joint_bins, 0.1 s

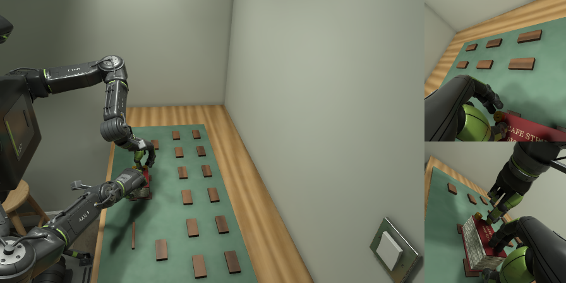R joints 73 60 -98 124 42 -13 30, 412 -64 883, 23 40 -89, 43 77 46, 34, tips 15 22 124, 24 71 125, 7 71 125, -10 40 66, -21 39 59. L joints 99 11 -108 105 70 -100 139, 449 42 897, 0 0 -100, -71 -71 0, 21, tips 16 -29 124, 23 -65 126, 6 -65 125, -10 -40 66, -21 -39 60. Torso joints 380. Base. Camera 482 -882 1587, 19 82 -53, 98 -19 6

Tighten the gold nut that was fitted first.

128 128 128 128 128 128 128 86 128 128 128 128 128 128 128 128 128 128 128 128 128 128 128 128 128 128 128 128 128 128 35 128 126 129 128 129 129 128 129 129 128 128 128 128 128 128 128 128 128 128
